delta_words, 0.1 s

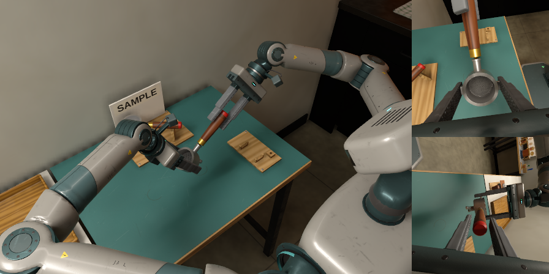R 21 715 746, -63 57 -52, -62 -78 -10, 42. L -73 803 667, 44 82 36, 63 0 -77, 82. Base. Camera 971, -1 72 69, 100 2 0

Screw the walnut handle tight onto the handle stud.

R left 1 tipaway 18 ccw 17 tipleft 15 L up 1 tipaway 0 close 10 B500500500
